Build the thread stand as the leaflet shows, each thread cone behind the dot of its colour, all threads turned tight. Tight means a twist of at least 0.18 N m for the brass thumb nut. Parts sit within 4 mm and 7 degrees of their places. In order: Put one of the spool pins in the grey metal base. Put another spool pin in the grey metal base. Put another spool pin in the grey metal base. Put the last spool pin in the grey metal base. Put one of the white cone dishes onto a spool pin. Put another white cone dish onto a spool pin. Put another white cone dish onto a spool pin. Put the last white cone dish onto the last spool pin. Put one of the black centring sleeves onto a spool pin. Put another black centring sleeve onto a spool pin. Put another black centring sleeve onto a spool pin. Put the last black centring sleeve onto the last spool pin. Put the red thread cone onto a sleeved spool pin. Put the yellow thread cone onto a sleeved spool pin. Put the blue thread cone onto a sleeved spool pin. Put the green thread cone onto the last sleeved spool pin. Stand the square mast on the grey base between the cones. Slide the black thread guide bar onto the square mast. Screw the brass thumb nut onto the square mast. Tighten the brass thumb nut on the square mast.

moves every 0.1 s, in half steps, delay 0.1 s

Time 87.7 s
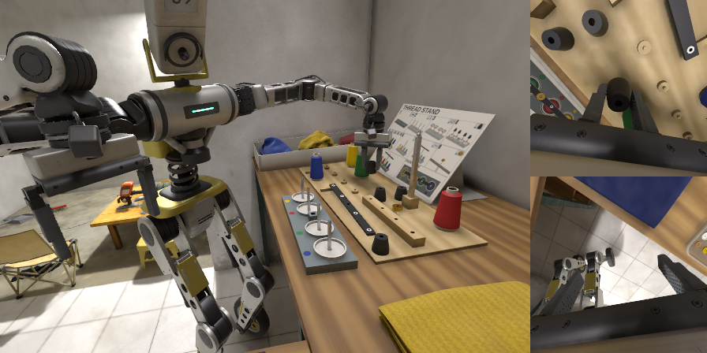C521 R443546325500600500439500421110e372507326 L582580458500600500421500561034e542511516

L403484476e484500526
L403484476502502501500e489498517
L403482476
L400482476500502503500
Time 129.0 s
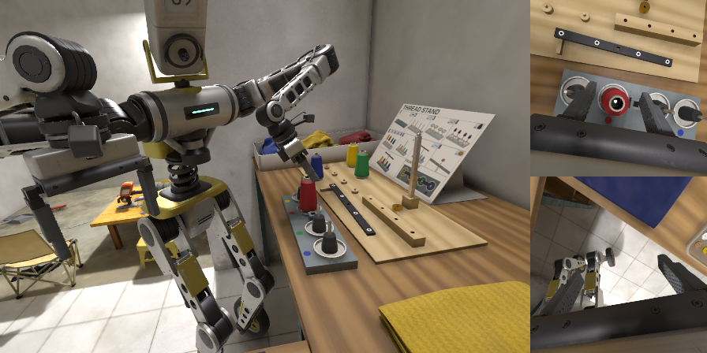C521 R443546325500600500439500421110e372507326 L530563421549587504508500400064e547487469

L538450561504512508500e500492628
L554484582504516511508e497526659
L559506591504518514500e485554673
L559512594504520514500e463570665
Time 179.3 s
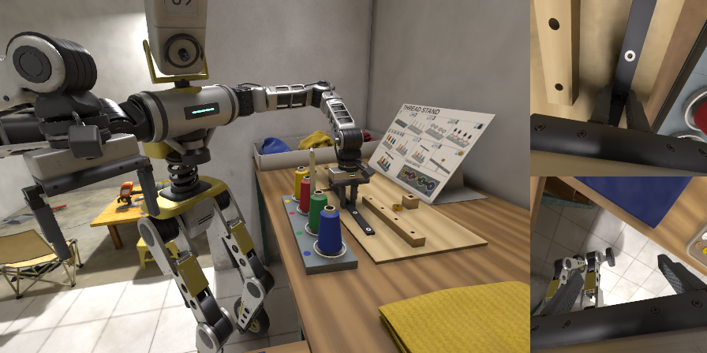C521 R443546325500600500439500421110e372507326 L557595425500600500400500491021e551514493

L483396499e494456513
L469394497
L453398497
L446400496
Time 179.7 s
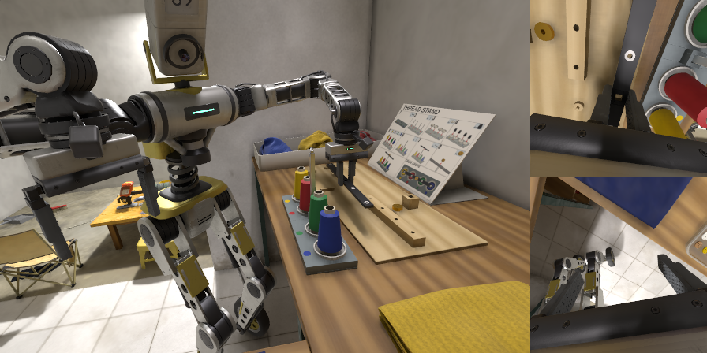C521 R443546325500600500439500421110e372507326 L551571425500600500400500491021e549505497

L444402495
L444402495
L443402496e491452492
L443402496e489448488
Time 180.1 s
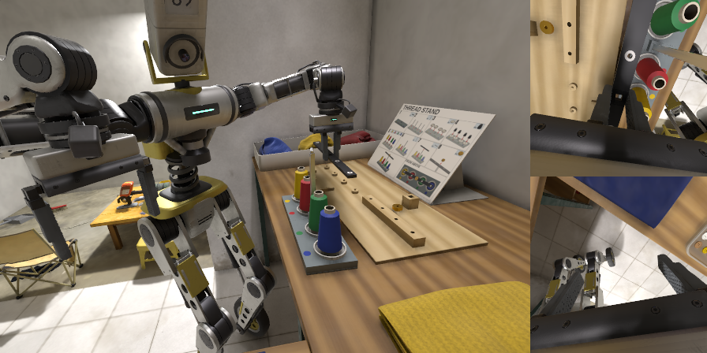C521 R443546325500600500439500421110e372507326 L541552424500600500400500491021e548496496

L444404495e489450485
L446404496e487452481
L446402496e484450479
L444404495e481448476
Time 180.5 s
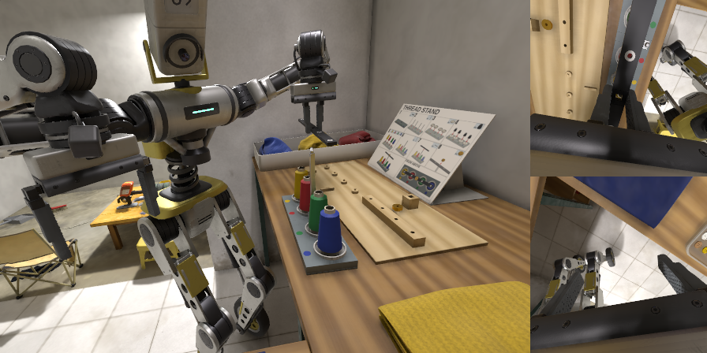C521 R443546325500600500439500421110e372507326 L528531424500600500400500491021e545485492

L445418491
L459468474
L476526457
L494570448
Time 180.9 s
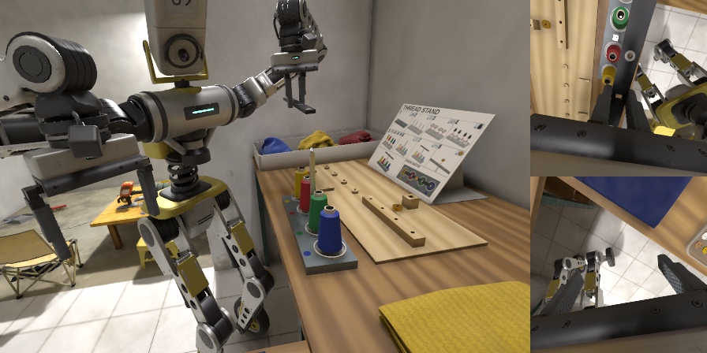C521 R443546325500600500439500421110e372507326 L518519420500600500400500491021e543479485

L501588449
L503582456e512524458
L503566466e509518468
L503536481e504510483
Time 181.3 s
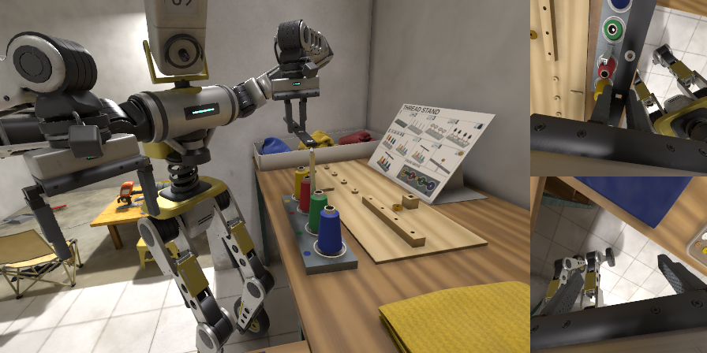C521 R443546325500600500439500421110e372507326 L518536409500600500400500491021e546484475

L501512493
hold
hold
L519502495497500500500
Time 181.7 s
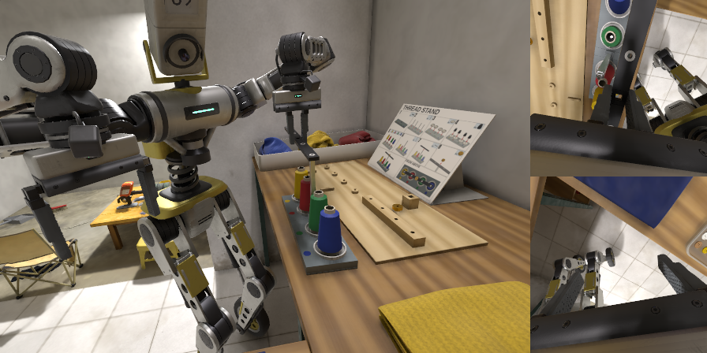C521 R443546325500600500439500421110e372507326 L518539408500600500400500491021e546484475

L538506493494500500500
L540510492494500500500
L533512491494500498500
L519514495
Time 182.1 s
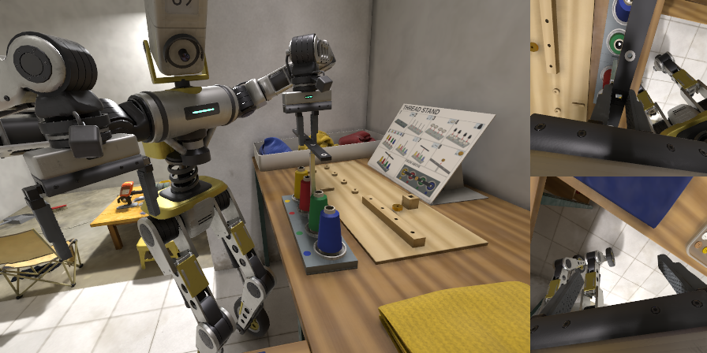C521 R443546325500600500439500421110e372507326 L526541406500600496400500491021e547487477

L507514498
L500516500
L500516500
L500518500
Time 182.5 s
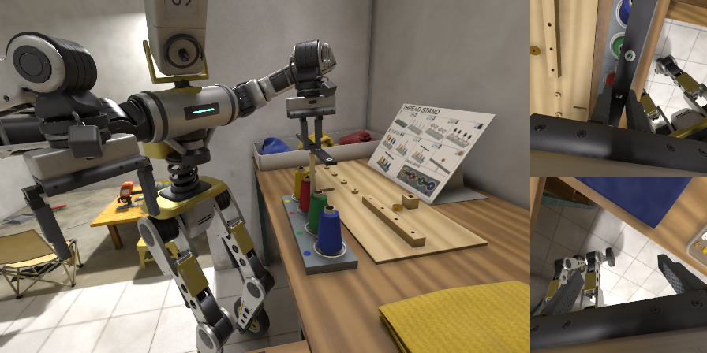C521 R443546325500600500439500421110e372507326 L527545406501600495400500491021e548489477

L500520500
hold
L499504502
hold
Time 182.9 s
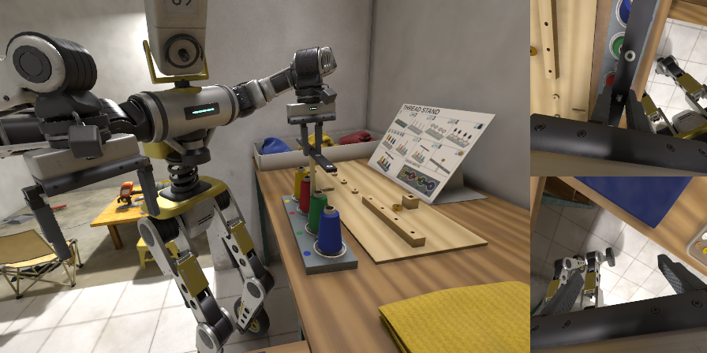C521 R443546325500600500439500421110e372507326 L527547406500600495400500491021e548490477

L500500500
L501500498500500500519
L500500500
hold
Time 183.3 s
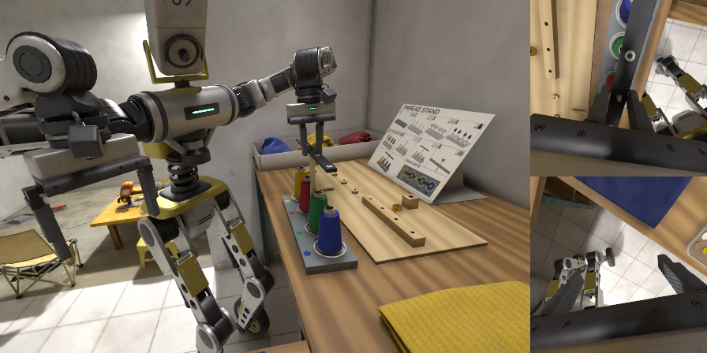C521 R443546325500600500439500421110e372507326 L527547406501600495400500491040e548490477

hold
hold
hold
L500470500
L504442501500498500500
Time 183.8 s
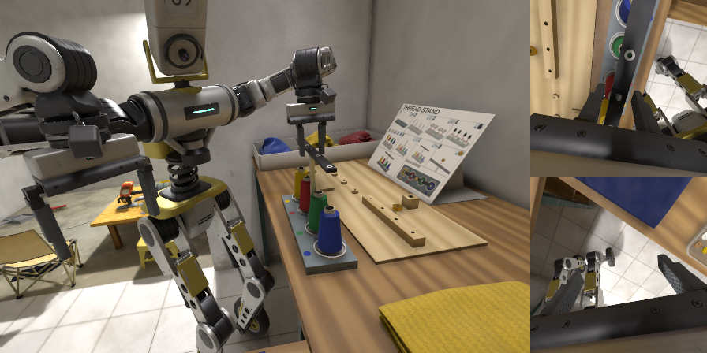C521 R443546325500600500439500421110e372507326 L527545406500600496400500491040e548489477

L519436503500490500500
L537454505502480501500
L558492509502470501500e499498520
L569528511502464501508e503510521
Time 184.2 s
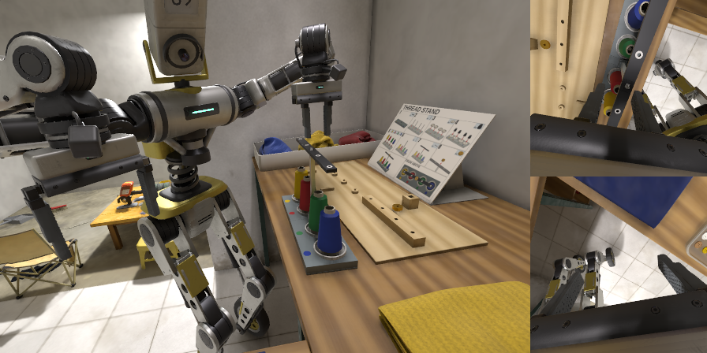C521 R443546325500600500439500421110e372507326 L534536407500600496403500477040e547487480

L573548512500462500500
L573554512500460500500
L573556512502460501500
L573554512502462501500
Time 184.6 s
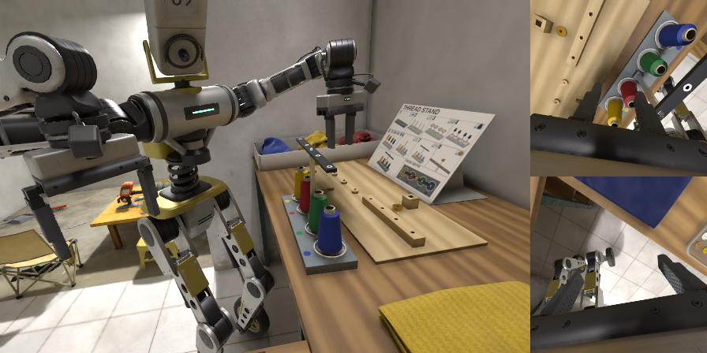C521 R443546325500600500439500421110e372507326 L550547410500600497413499450048e549492483

L573554512500462500500
L573554512501462498500
L572554511501462498500
L569556511502462501500
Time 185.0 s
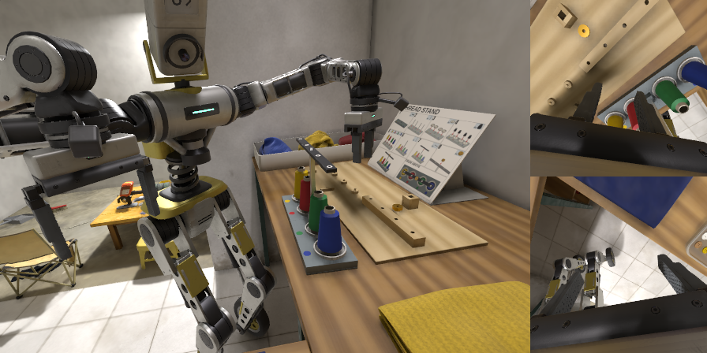C521 R443546325500600500439500421110e372507326 L566559412501600498431499428048e550498484

L568558510502462501500
L565562510500462500500
L559566511500462500500
L555568509500462500500
